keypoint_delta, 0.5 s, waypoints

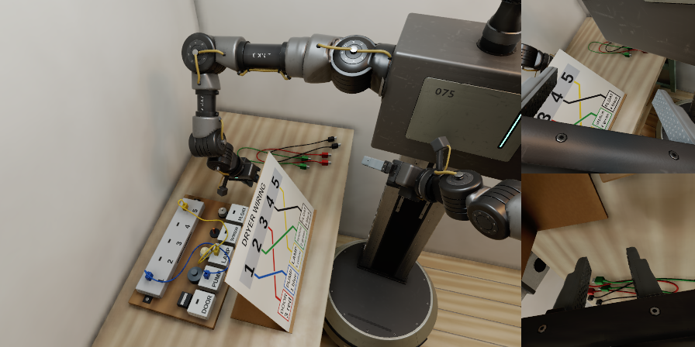R -70 961 761, 45 87 18, -85 36 39, 42. L 258 670 562, -42 50 76, 82 57 8, 110. Base. Camera 1058, -4 77 64, 100 6 0

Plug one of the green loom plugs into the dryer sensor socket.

R539526563542472448540474562 L500500500 B500500500
